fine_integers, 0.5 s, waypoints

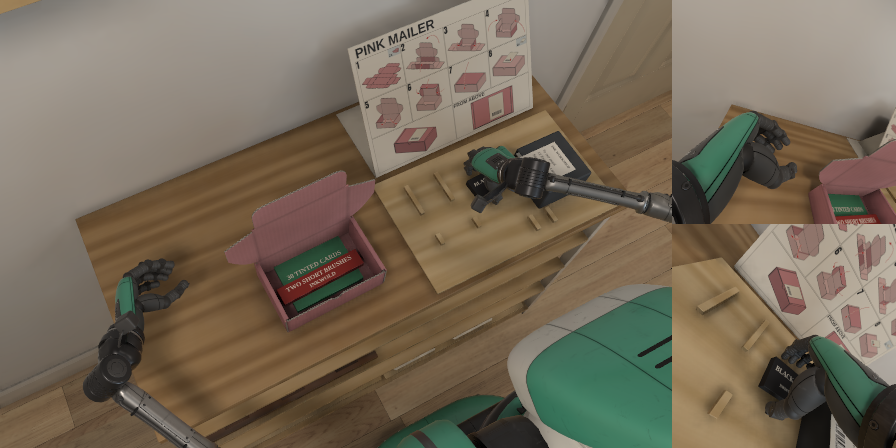R 548 -244 825, 0 -17 -99, 100 5 0, 72, tips 15 3 124, 21 90 126, 4 90 125, -13 91 122, -27 90 109. L 578 418 970, 23 -83 -50, -96 -27 0, 28, tips 15 -25 124, 21 -68 125, 4 -69 125, -12 -69 122, -27 -71 109. Base. Camera 90 361 2004, 39 -21 -90, -45 -89 1
54755,-24416,82498,20753,21867,-1842,7180,1453,335,12440,2111,8987,12579,406,9043,12502,-1273,9060,12162,-2686,9042,10873,57791,41791,97029,18281,-13909,10592,2835,1510,-2509,12402,2079,-6812,12539,418,-6877,12491,-1220,-6917,12192,-2721,-7115,10935,0,0,0

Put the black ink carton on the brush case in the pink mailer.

54751,-24352,82474,20593,21982,-1784,4798,1460,1658,12442,2110,7879,12579,407,7656,12504,-1271,7669,12162,-2756,7886,10906,57813,41851,97022,18236,-13939,10582,2796,1526,-2503,12400,2076,-6819,12537,397,-6813,12489,-1223,-6910,12195,-2800,-7135,10936,-7,-13,-1
